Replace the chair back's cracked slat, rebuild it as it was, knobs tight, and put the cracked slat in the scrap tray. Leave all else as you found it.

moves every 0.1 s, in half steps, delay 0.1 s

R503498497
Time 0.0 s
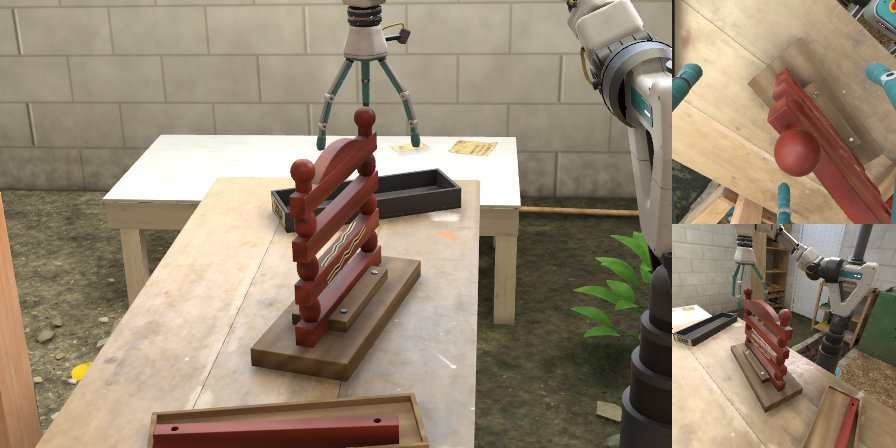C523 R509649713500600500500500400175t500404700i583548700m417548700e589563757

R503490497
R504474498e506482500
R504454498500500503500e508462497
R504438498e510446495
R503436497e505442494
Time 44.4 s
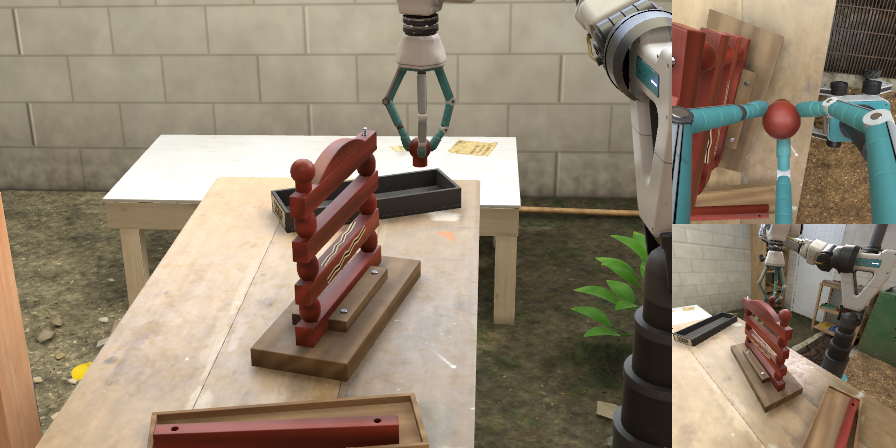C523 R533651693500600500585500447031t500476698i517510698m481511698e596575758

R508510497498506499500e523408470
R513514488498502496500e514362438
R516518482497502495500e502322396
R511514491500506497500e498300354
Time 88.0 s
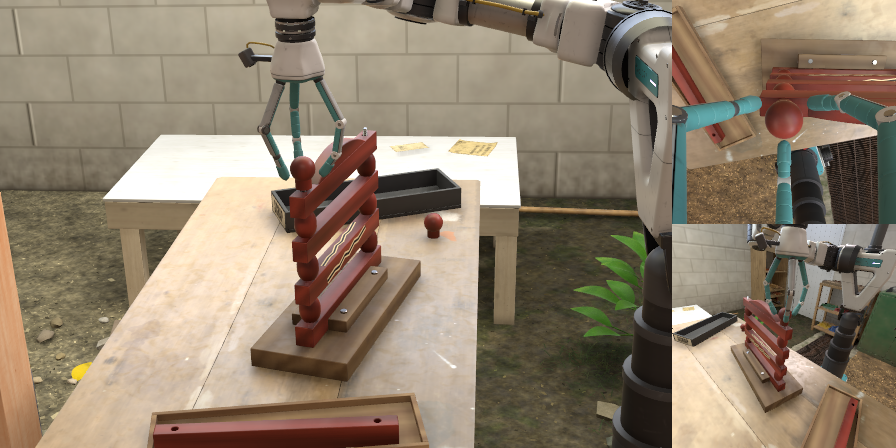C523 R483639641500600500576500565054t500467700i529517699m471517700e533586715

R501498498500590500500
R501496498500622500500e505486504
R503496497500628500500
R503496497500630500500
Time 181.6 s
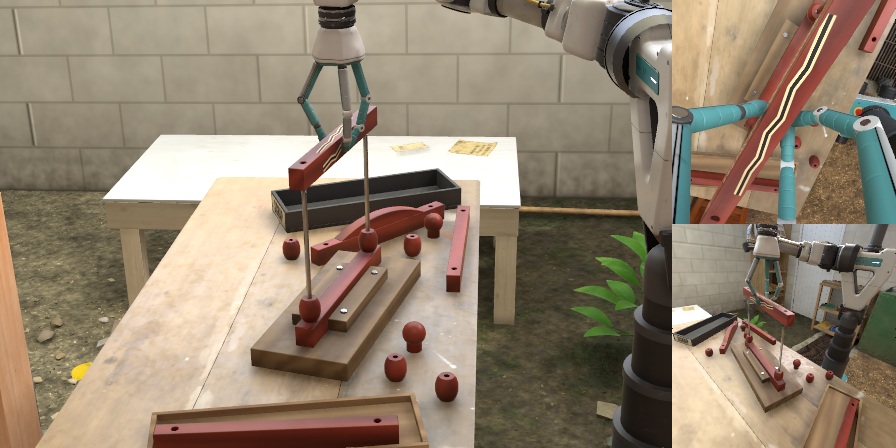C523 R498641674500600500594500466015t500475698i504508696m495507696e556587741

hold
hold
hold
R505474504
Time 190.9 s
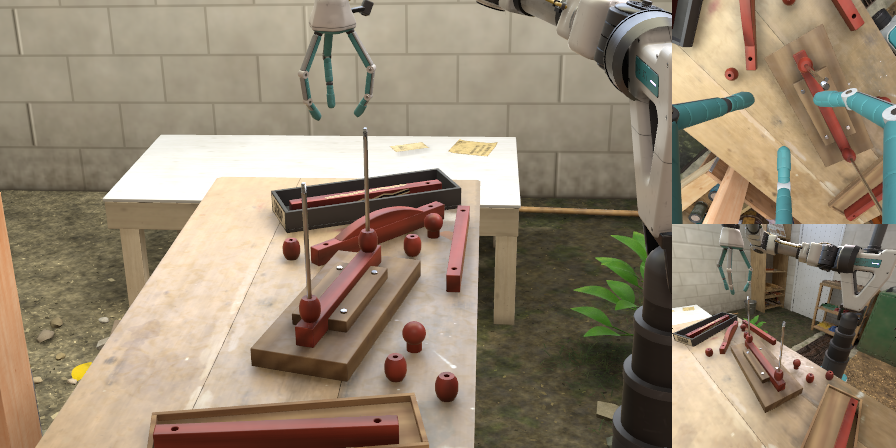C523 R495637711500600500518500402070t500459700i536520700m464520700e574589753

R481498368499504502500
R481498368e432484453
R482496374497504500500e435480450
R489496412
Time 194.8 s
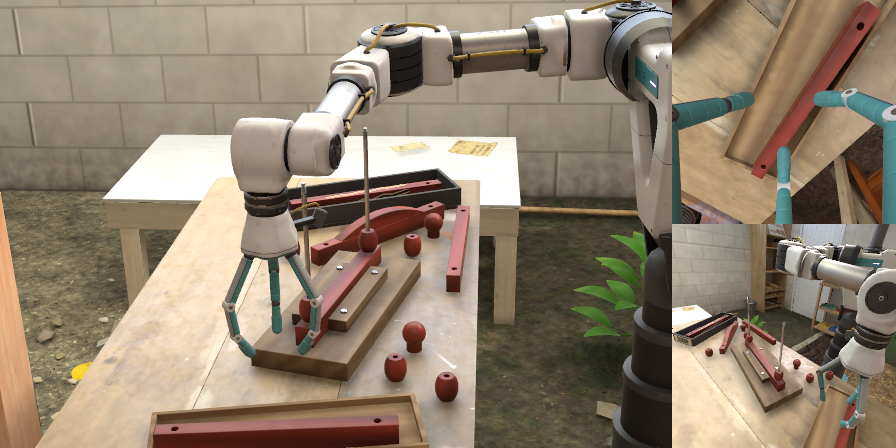C523 R473686583501600500504500400070t500459700i536520700m464520700e519603664

R494586439
R497572461499502502500
R498558480
R500534494
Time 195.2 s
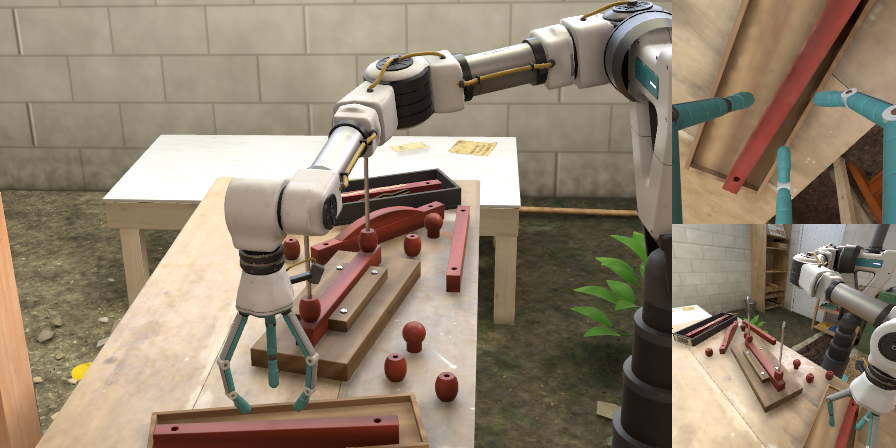C523 R471701573501600500502500400070t500459700i536520700m464520700e522612649

R501514498
hold
hold
R505498497t500503500i497499500m503499500
R508498497t500505500i496498500m504498500
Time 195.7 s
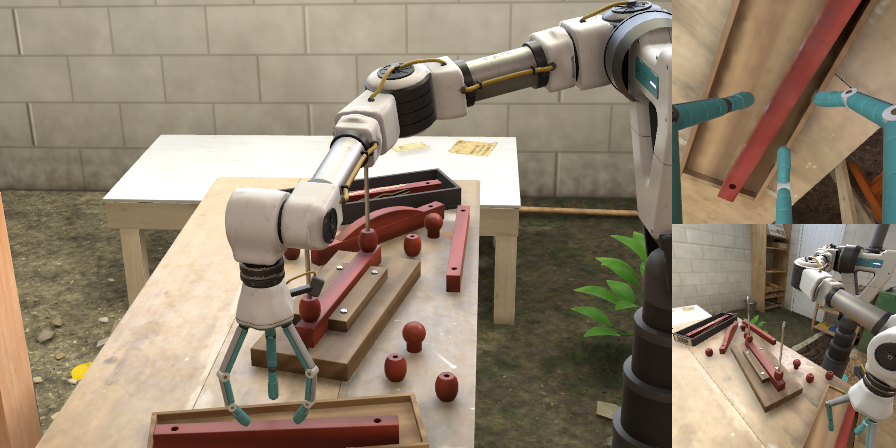C523 R471704573500600500502500400070t500459700i536520700m464520700e522615648

Rt500505500i496498500m504497500
Rt500505500i496497500m504497500
Rt500505500i496497500m504497500
Rt500501500i499499500m501500500
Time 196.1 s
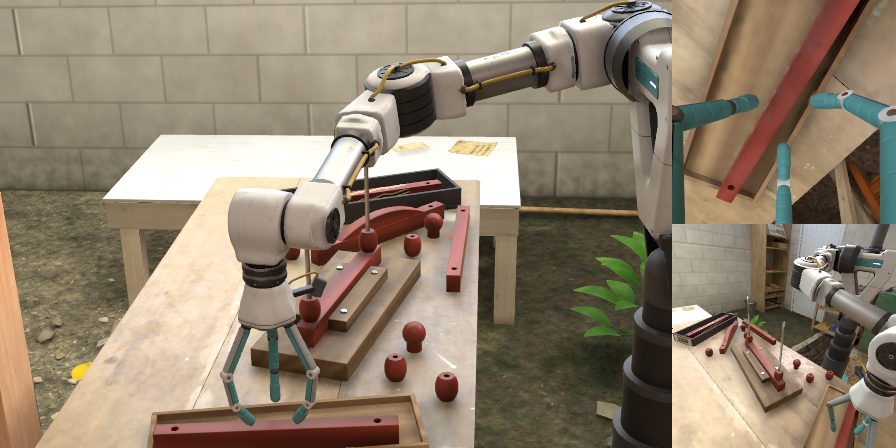C523 R472704573500600500502500400059t500465700i531518700m469518700e522615648

Rt500510498i487493497m513493497
Rt500502500i498499500m502499500
Rt500508499i490494498m510494498
R501500498t500496501i505503501m495503501
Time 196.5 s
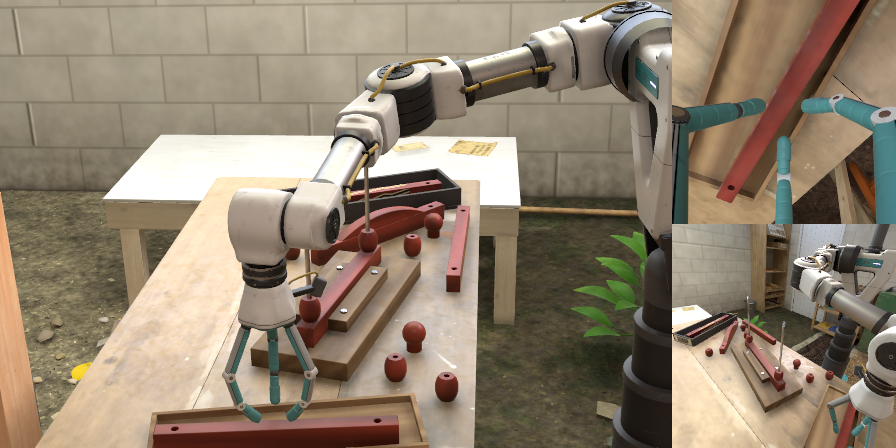C523 R472704573500600500502500400040t500473699i523513698m478513698e522615648

R501512498
R503528500
R503540500e506518487
R503544500
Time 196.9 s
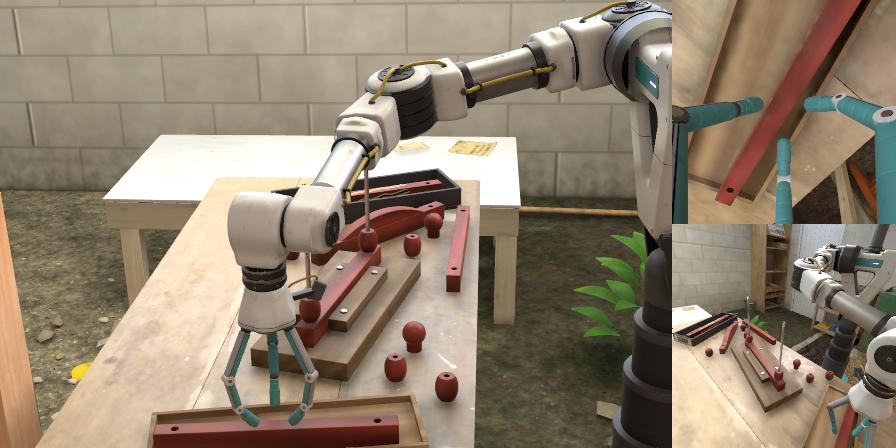C523 R472707573500600500502500400049t500469699i527515699m473515699e523616648

R501540498502500501500
R503534497
R503520497
R503508500
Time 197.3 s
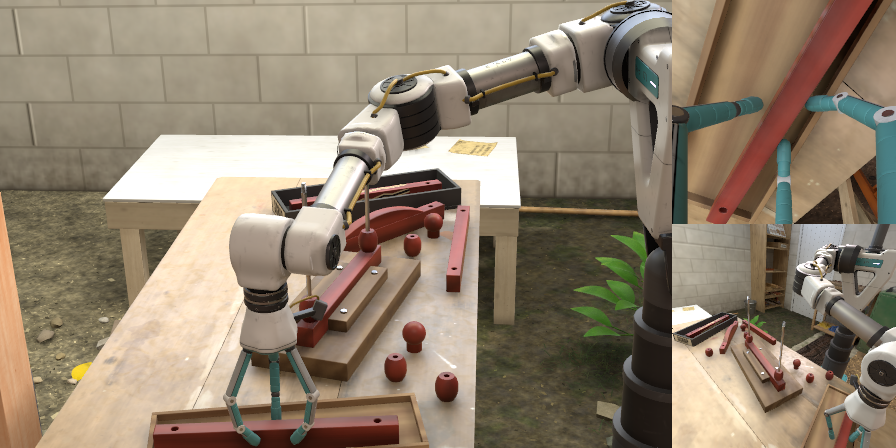C523 R472714573500600500502500400050t500469699i527516699m473516699e524619646

R503500500
Rt500503500i498499500m502499500
Rt500508500i493496500m507496500
Rt500512500i490494500m510494500
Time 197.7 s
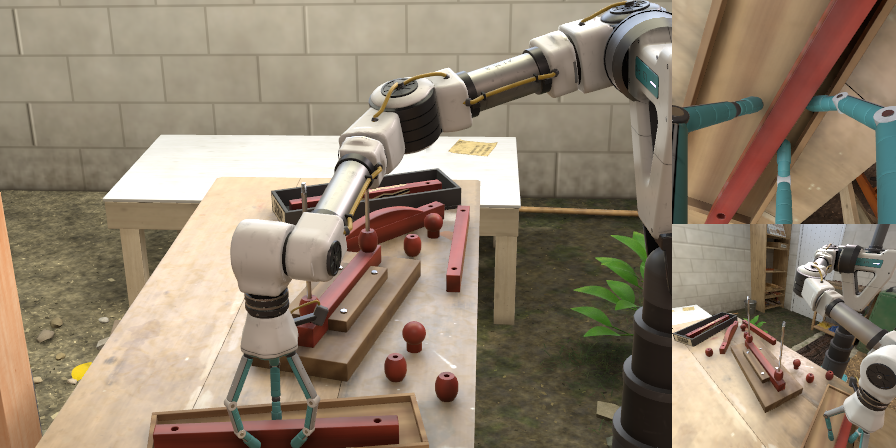C523 R472715573500600500502500400049t500469699i527516699m473516699e524620646

Rt500511500i490495500m510495500
Rt500501500i500499500m500499500
Rt500515494i485489493m515489493
Rt500529488i468478484m532478484
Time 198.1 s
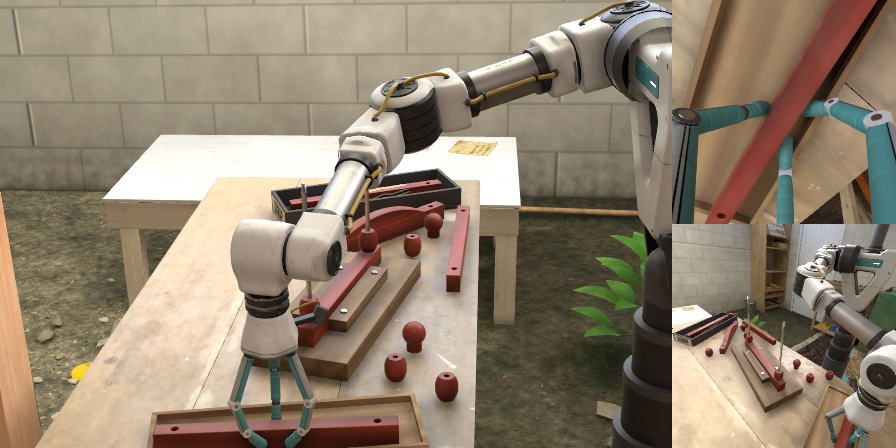C523 R472715573500600500502500400033t500477700i519513700m481513700e524620646

Rt500540482i458472476m542472476
Rt500541481i471473482m529473482
Rt500544480i477471484m523471484
Rt500541483i478469484m522469484
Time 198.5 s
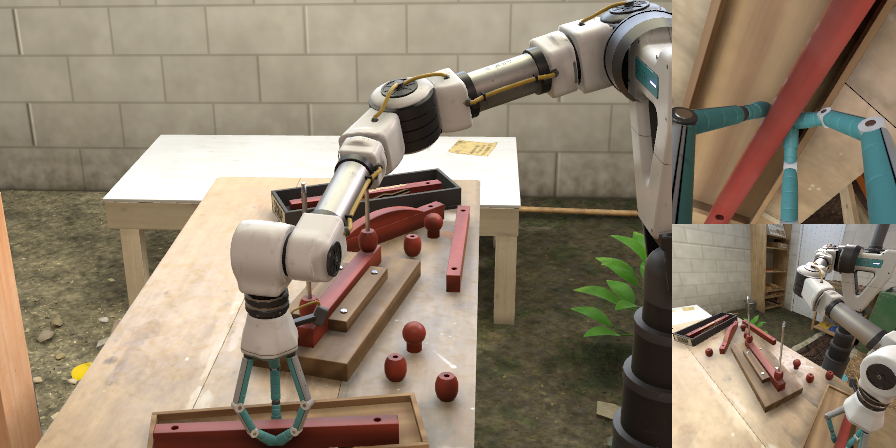C523 R472716573500600500502500400017t500478698i504511695m496511694e524620646

Rm521468485
Ri479468485m520468485
Rt500542482i480468485m519468485
R501492498i481468485m518468485
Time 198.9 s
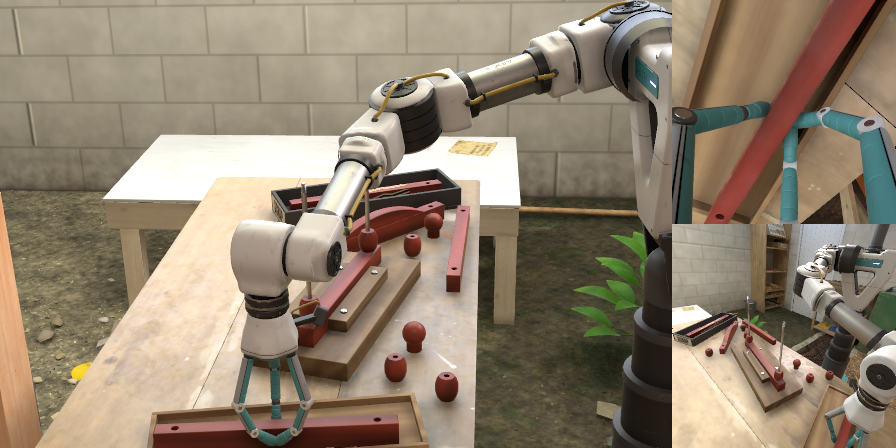C523 R472716573500600500502500400017t500478699i504510695m496510695e524620646

R503472500i483467485m518467485
R503446503500498500500i484467485m517467485
R505416515500494500500i485467486m515467486
R509392529500488500500t500542482i469475479m531475479e481440553
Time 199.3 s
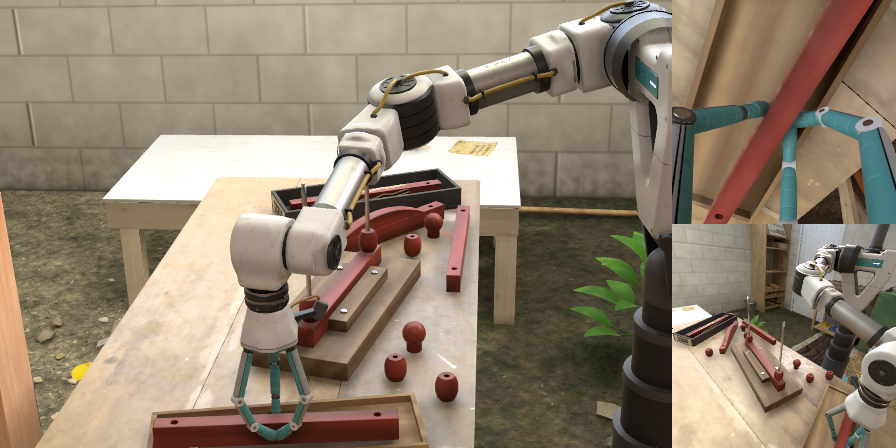C523 R472713573500600500502500400016t500477699i504509695m496509695e523618647

R514384549500480500500e480432572
R518384562500472500500e484432584
R521388574501468498500e490438589
R522390576501468498500e497440587
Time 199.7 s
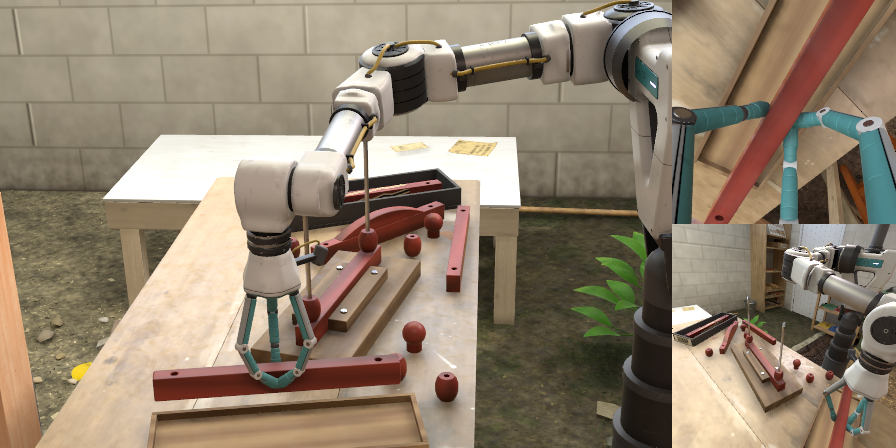C523 R473693580499600500513500401017t500478698i504510695m497510695e520607660

R522390576501468498500e502442584
R522390576501468498500e506444579
R521392574501468498500e512444579
R521392574501468498500
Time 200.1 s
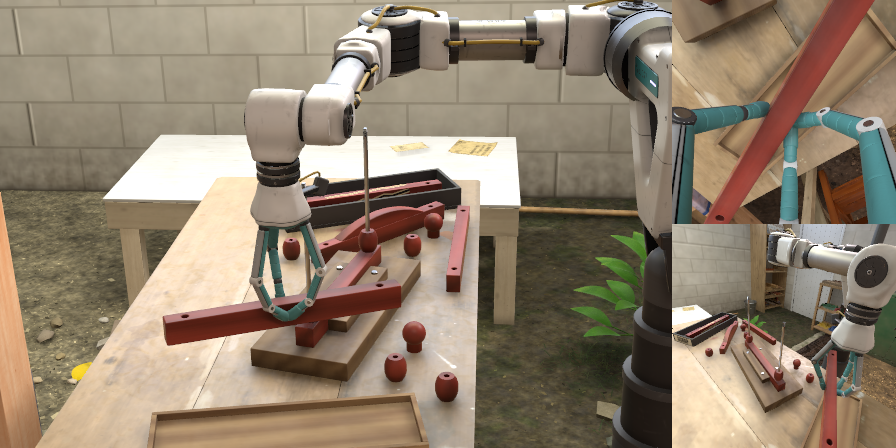C523 R477674594499600500532500405017t500478698i504510695m497510695e520596676

R521390574501468498500
R523390575501468498500
R522392576500466500500
R522394579500466500500e528454569
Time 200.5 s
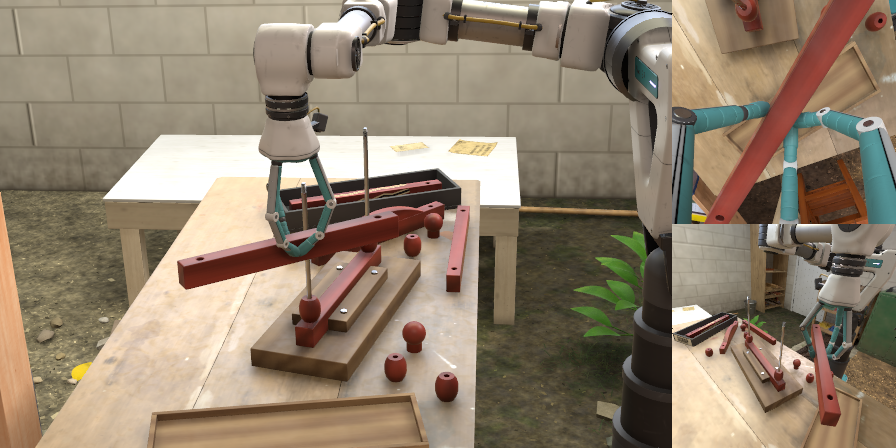C523 R480655608500600500550500414017t500478698i504510695m497510695e523587689

R524404586501466498500e532458570
R528418597501466498500e537470579
R530440607501466498500e545484591
R531460618502466501500t500541483i469473478m530473479
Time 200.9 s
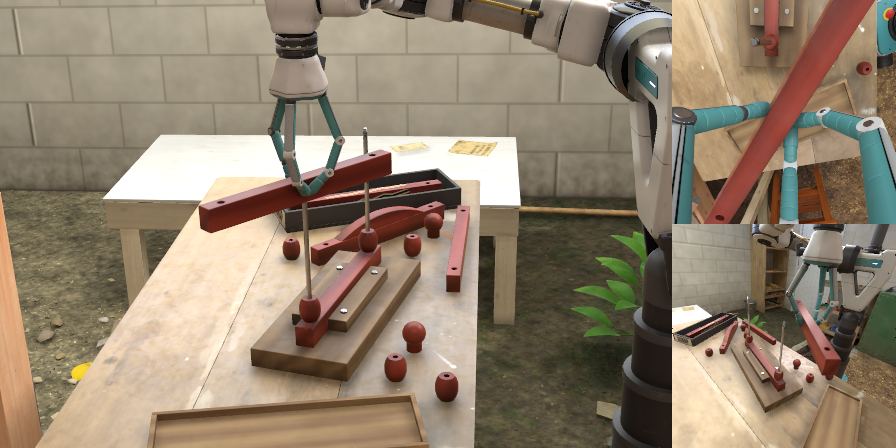C523 R484638623500600499568500426017t500478698i504510695m497510695e529580703

R534478624503466500500
R534490626501466498500
R535496625501468498500
R534496624500468500500e573520594
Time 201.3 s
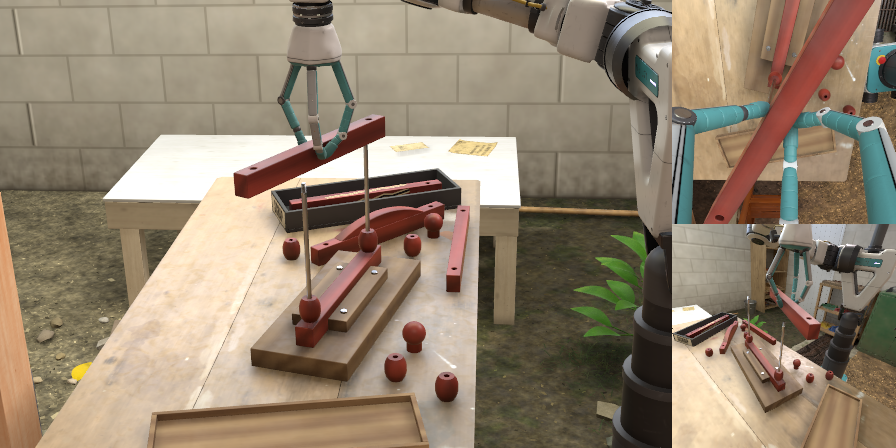C523 R490633645500600500582500442016t500478698i504510695m497510695e539580721

R534496621503470500500e575514585
R530496610501472498500
R523508580501478498500
R515516550500486500500
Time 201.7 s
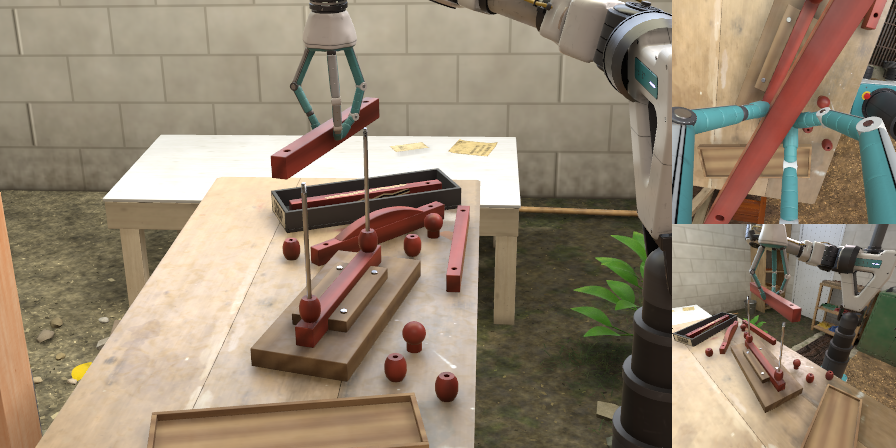C523 R495633667500600500591500459016t500478698i504510695m497510695e551583736

R507516522
R505506507503498500500
hold
R503496497
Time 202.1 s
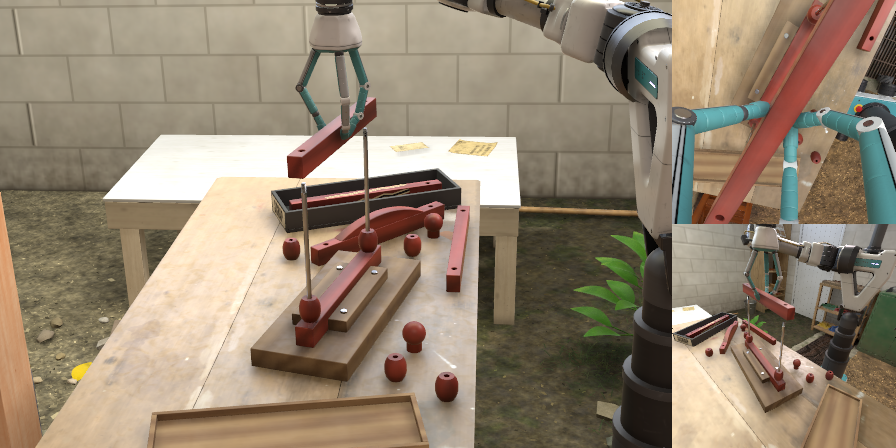C523 R497636674500600499593500465016t500478698i504510695m497510695e556586741

hold
R503498497
R501506496
R501516496
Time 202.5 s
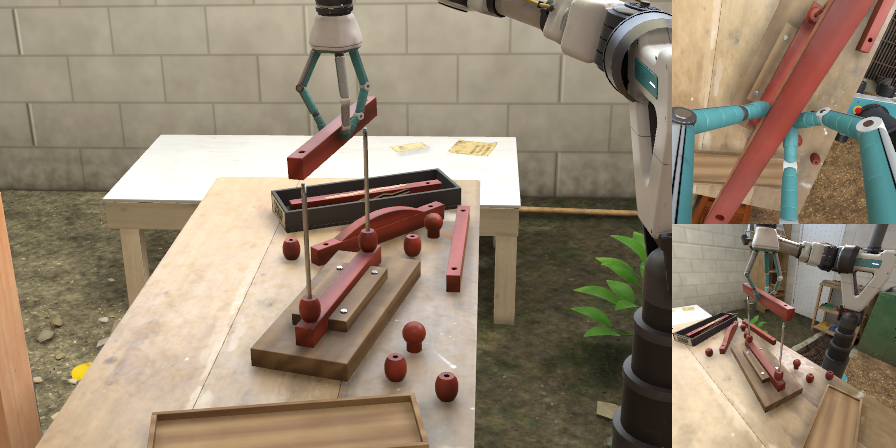C523 R497636674500600500593500464016t500478698i504510695m497510695e556586740

R501522496
R503520497i470472478m530472479
R503518497
R503516497
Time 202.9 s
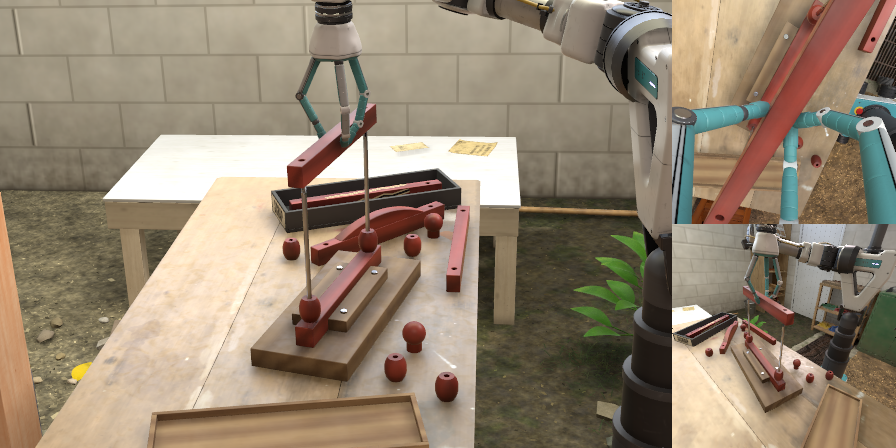C523 R497640674500600500593500464016t500478698i504510695m497510695e555588741

R503510497
hold
hold
hold
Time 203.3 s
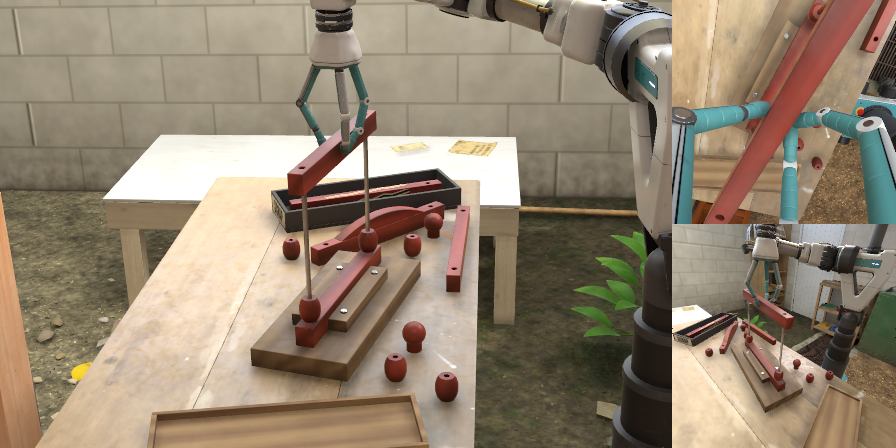C523 R497643674500600500593500464016t500478698i504510695m497510695e556589741

R504502498
R504506498
R504510498
R503510497
R503506497
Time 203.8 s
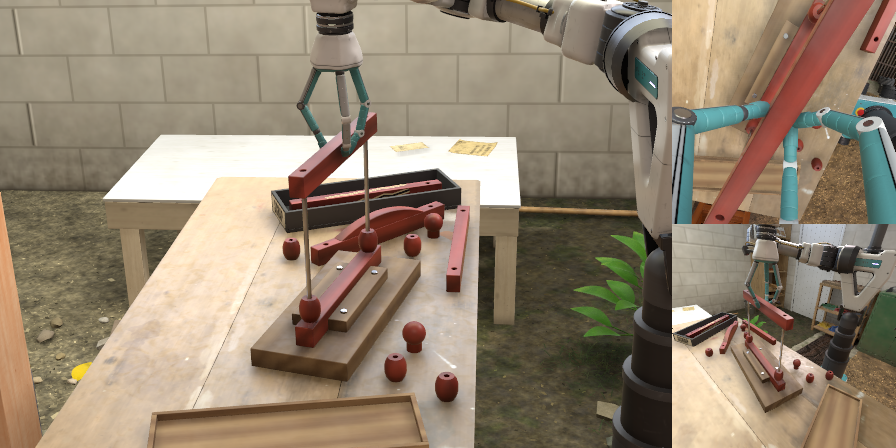C523 R497644674500600500593500464016t500478698i504510695m497510695e556590741

hold
hold
hold
R501506498
R501516498
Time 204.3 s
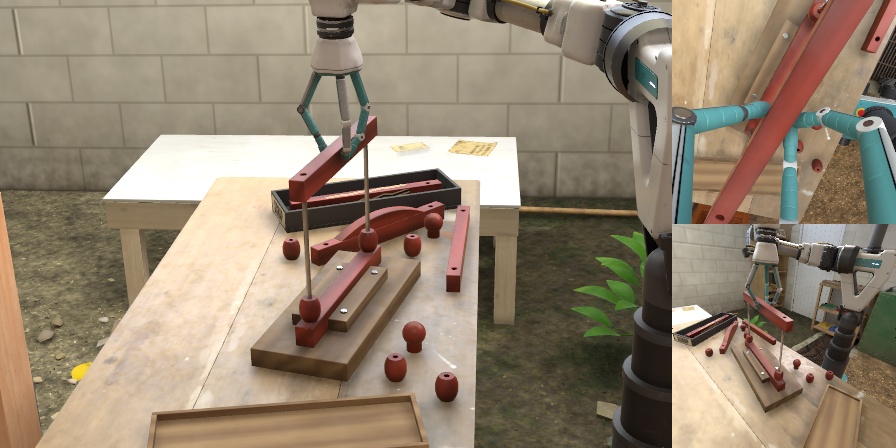C523 R497645674500600500593500464016t500478698i504510695m497510695e556590741

R501526498m529471479
R503530497
R503534497e505510504
R503534497
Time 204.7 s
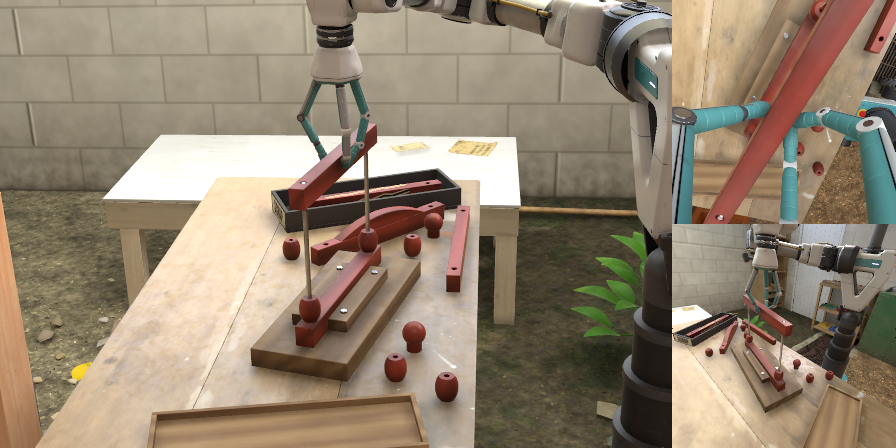C523 R497650674500600500593500464016t500478698i504510695m496510695e556592742

R503534497
R503534497
R501534498
R501534498
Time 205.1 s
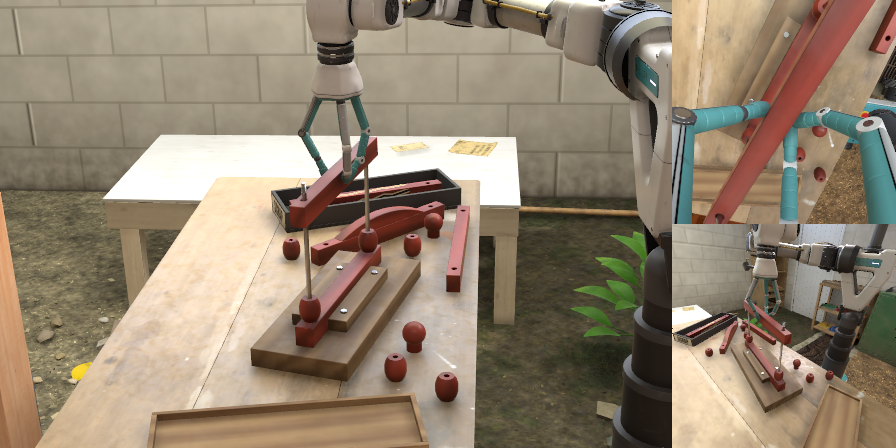C523 R497657674500600500593500464016t500478698i504510695m496510695e556594742

R503534500
R503534497
R503534497
R503534497
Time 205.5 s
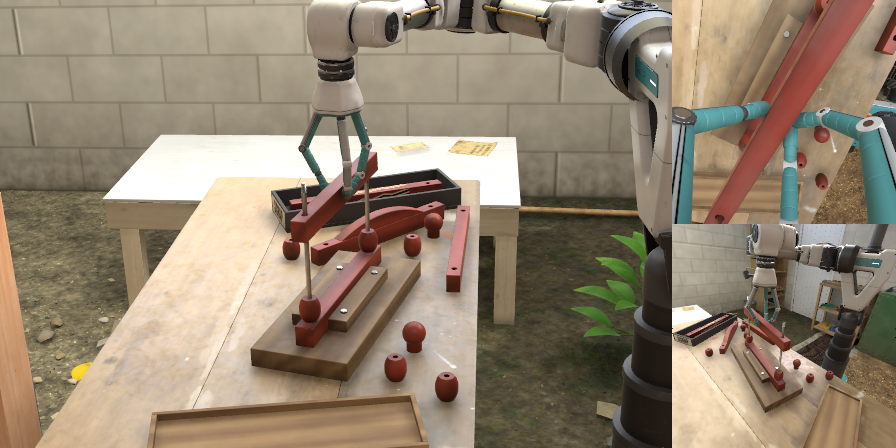C523 R497663674500600500593500464016t500478698i504510695m497510695e557597743

R501534498
R501534498
R504534498
R503532497
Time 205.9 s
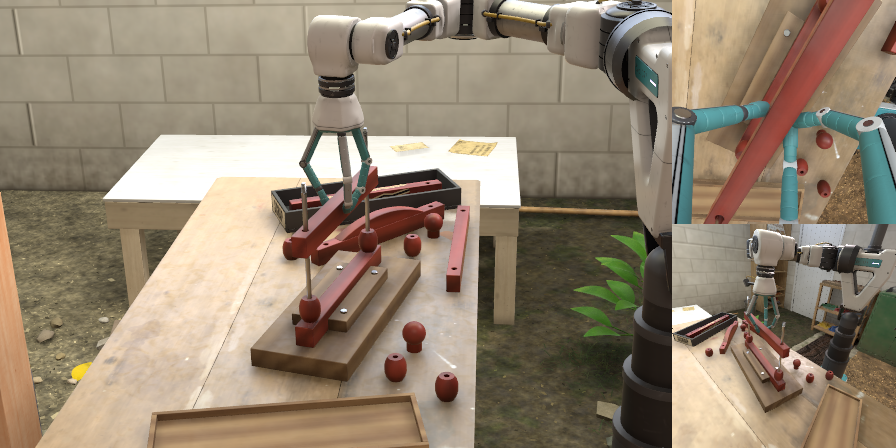C523 R497669674500600500593500464016t500478698i504510695m497510695e557600743

R503534497
R501534498
R501534498e503510503
R503534497
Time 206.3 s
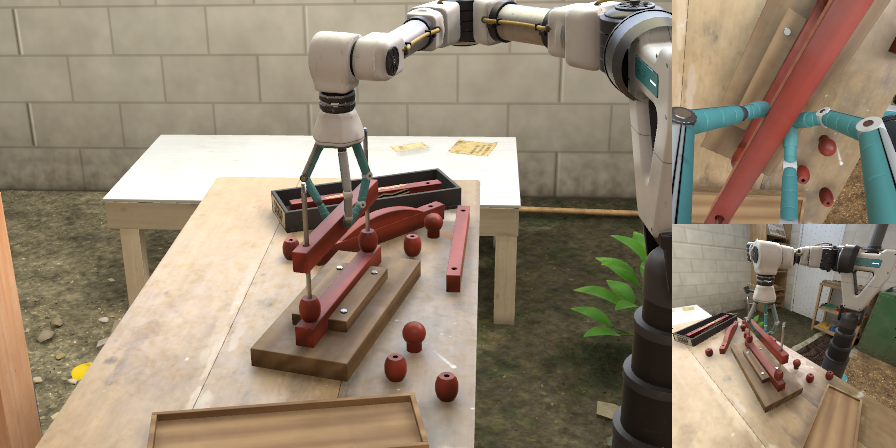C523 R497676674500600500593500464016t500478698i504510695m497510695e557603743

R501532498i470471479m529470479
R503532497
R501534498
R503532500
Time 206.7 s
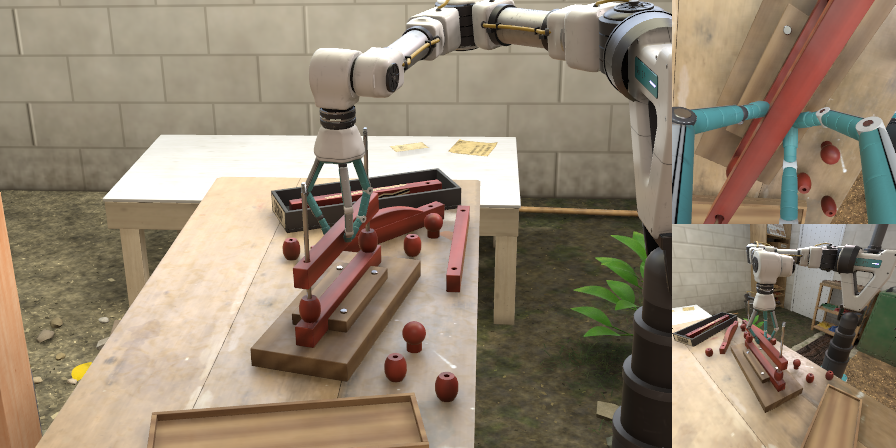C523 R497683674500600500593500464016t500478698i504510695m496510695e557605743

R503530500
R501522498
R503512497
hold
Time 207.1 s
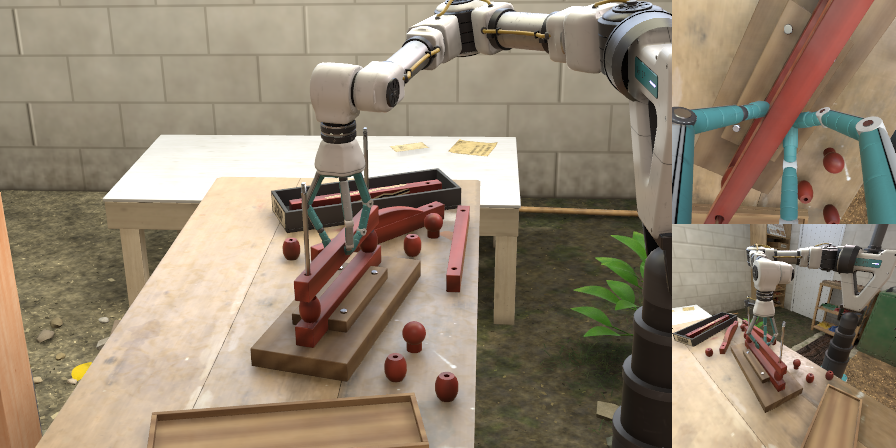C523 R497689674500600500593500464016t500478698i504510695m496510695e557608742

hold
hold
hold
R501498498t500521493i484485491m516485491
Rt500499500i500500501m500500501
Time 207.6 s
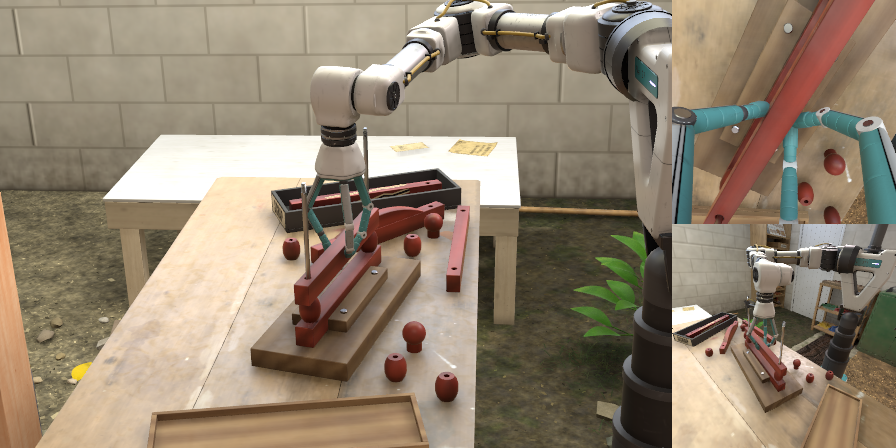C523 R497690674500600500593500464016t500478698i504510695m496510695e557608742

Ri501500500m499500500
Rt500499500i501501500m499500500
Rt500499500i501500499m499500499
Rt500498500i502501500m498501500
Rt500491500i516505502m484505502
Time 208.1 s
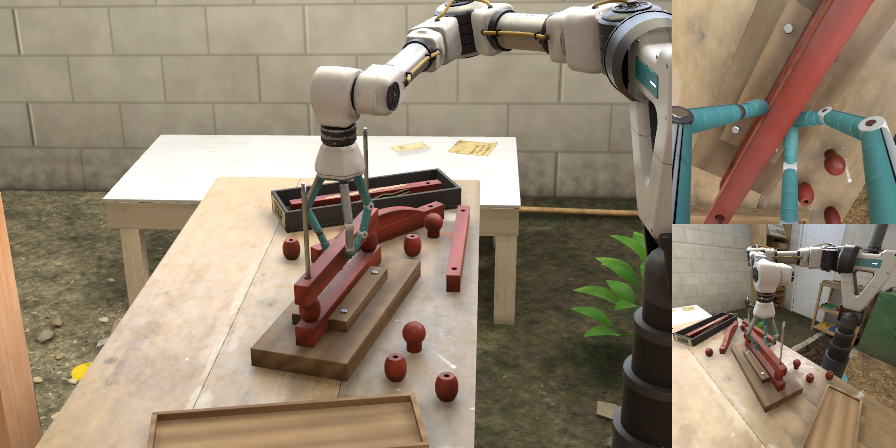C523 R497690674500600500593500464022t500475699i506512696m494512696e557608742

Rt500486501i523507503m475508503
Rt500490501i519505503m480505503
Rt500498500
Rt500503500i503500501
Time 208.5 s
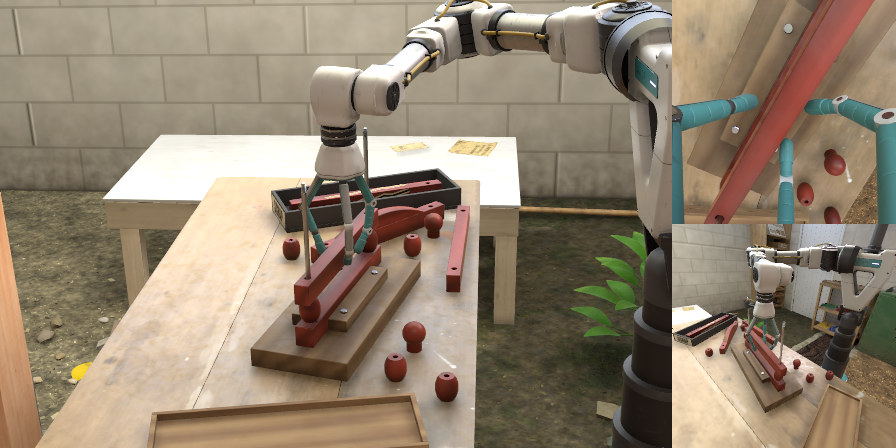C523 R497690674500600500593500464056t500462700i527518699m472518699e557608742

Ri502500500
Rm499500500
Ri501500500
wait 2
R503474497t500503500i497498500m503498500
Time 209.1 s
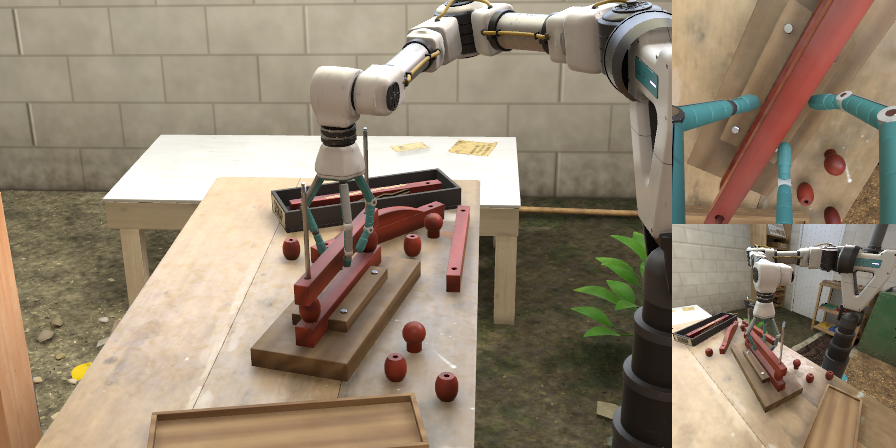C523 R497690674500600500593500464058t500465700i531518699m470518699e557608742

R503448500t500507498i491494498m509495498
R504414501t500501500i500499500m500499500
R506394505m497501501e508456506
R508378509t500496501i505503501e512448510
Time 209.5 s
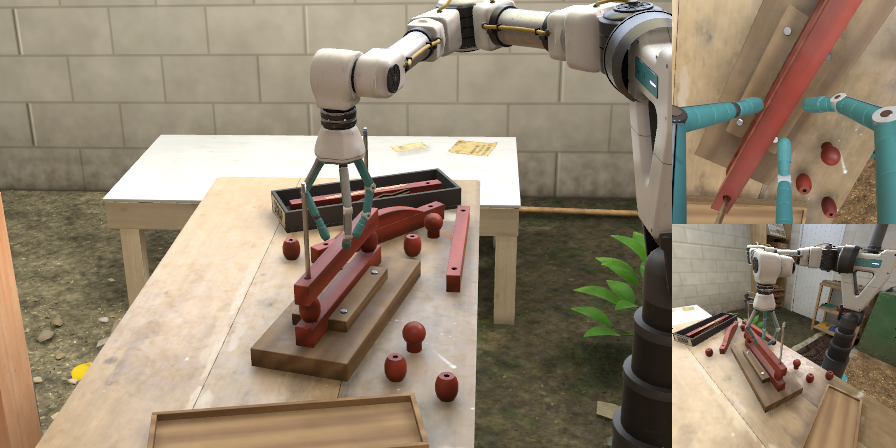C523 R497681674500600500593500464049t500468699i527515699m473515699e557605743

R511372515e515446510
R514372520
R515372526
R523378535
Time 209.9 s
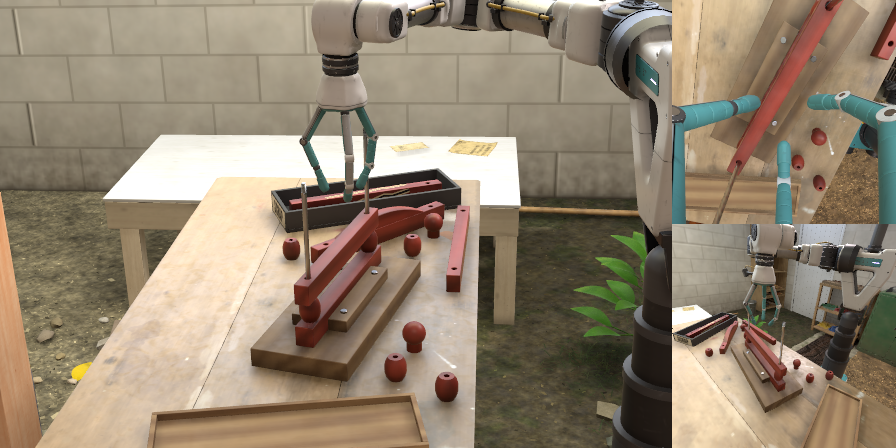C523 R498659678500600500593501464056t500466699i530517699m470517700e560596745

R528388547
R538410569
R548434588
R556462603
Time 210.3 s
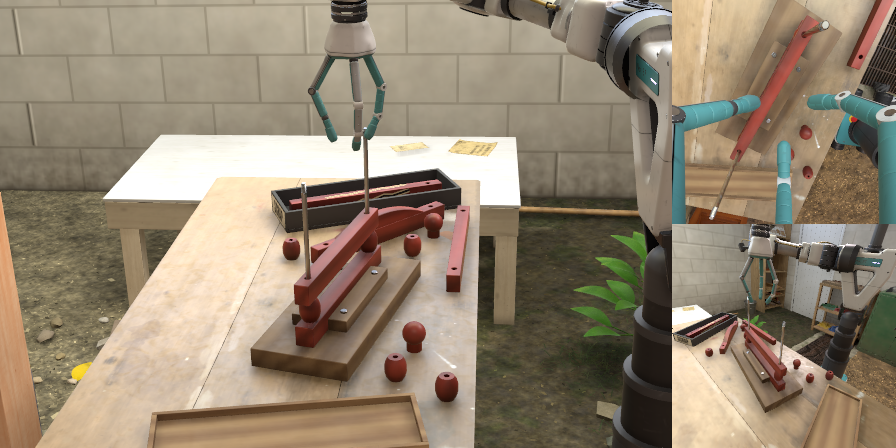C523 R503640687500600500593500464056t500466699i530517699m470517700e566590748

R560480609
R561492613
R560496612
R560504612
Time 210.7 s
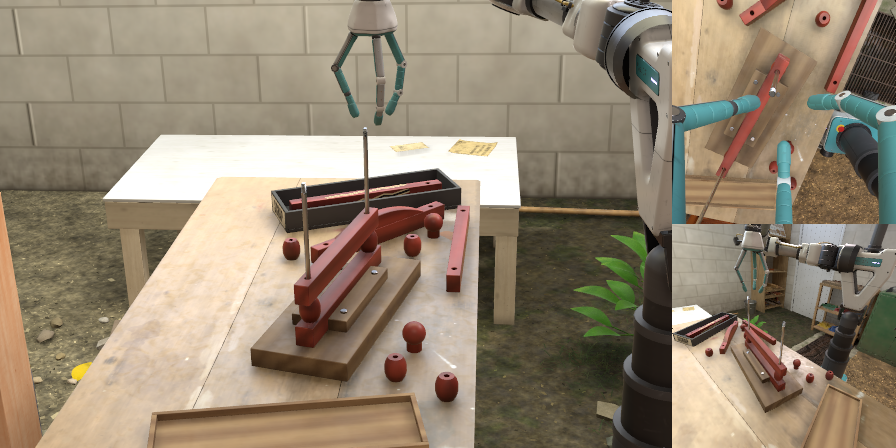C523 R514637707500600500593500464056t500466699i530517699m470517700e583592757

R558516608
R551544594
R542572578
R533598557
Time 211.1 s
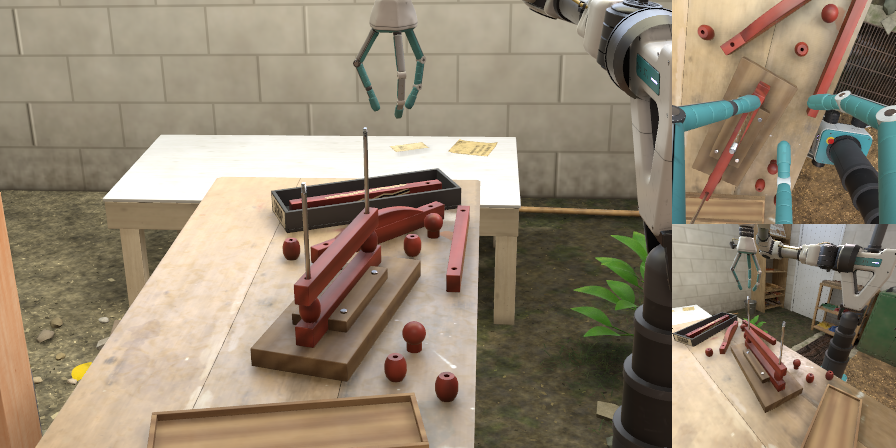C523 R522640724500600500593500464056t500465699i530517699m470517700e601595762

R523612541e564520505
R519620530e550518503
R515624523e539516504
R513622522e530510502
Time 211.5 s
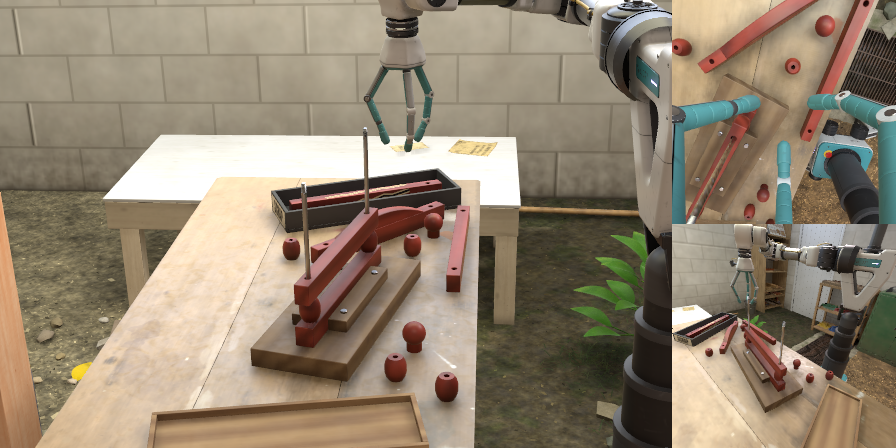C523 R527662734501600500593500464056t500465699i530517699m470517700e613599763

R514622520e523508501
R516622521e517506501
R514622520
R511612518
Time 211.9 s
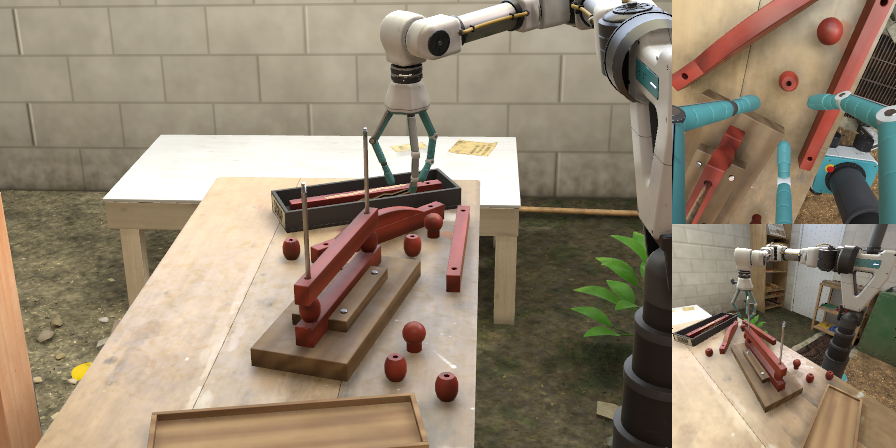C523 R529685738501600500593499464056t500465699i530517699m470517700e617600763

R510600513
R506578508
R506558502499498502500
R503532500
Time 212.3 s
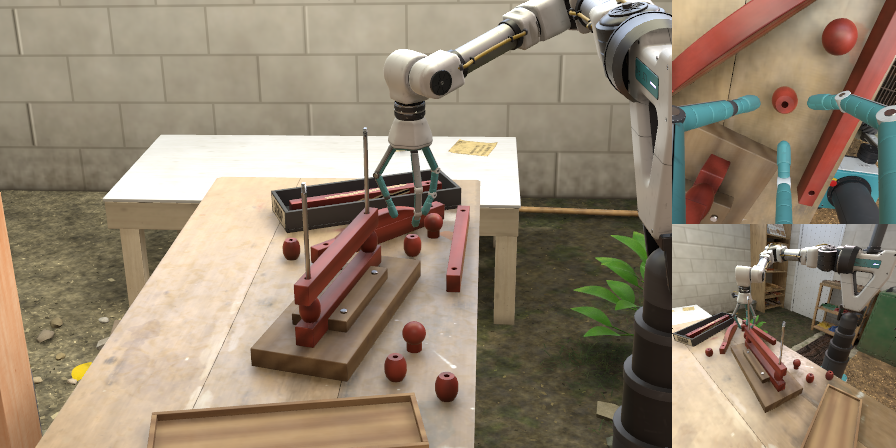C523 R530702741501600500593500465056t500465699i530517699m470517700e615601763

hold
R501500498502500501500
hold
hold
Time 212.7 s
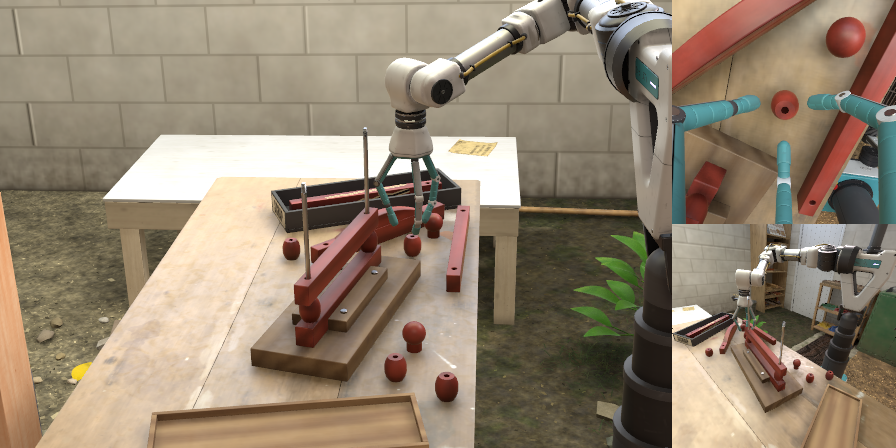C523 R530705741500600500594500465056t500465699i530517699m470517700e615602763

R503512497
R503528497
R501542498
R500546500
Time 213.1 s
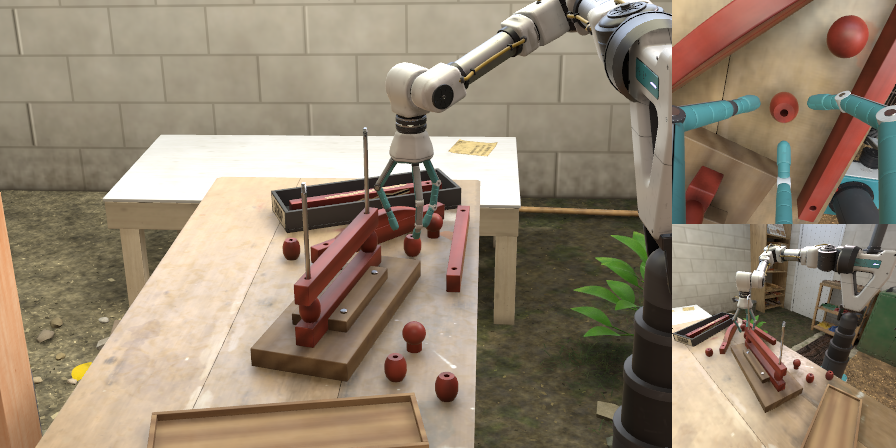C523 R531709741500600500594500465056t500465699i530517699m470517700e614602763

R503542500
R504534498
R501518498
hold
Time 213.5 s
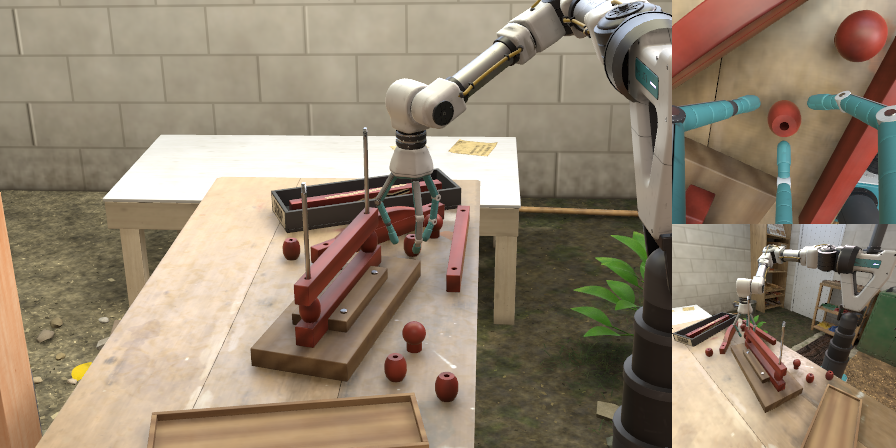C523 R531716741500600500594500465056t500465699i530517699m470517700e611603763

hold
Rt500503500i498499500m503499500
Rt500508500i493496500m508496500
Rt500512500i490494500m511494500
